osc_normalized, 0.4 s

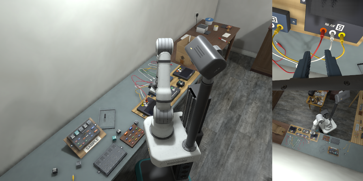R 49 -413 162, 27 -38 -89, 53 83 -19, 27. Base. Camera 314 731 1279, -9 -73 -68, -99 16 -4

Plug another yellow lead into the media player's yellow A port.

[0.103, -0.009, 0.337, -0.028, 0.448, -0.042, 0.52, 0.000, 0.000, 0.000]
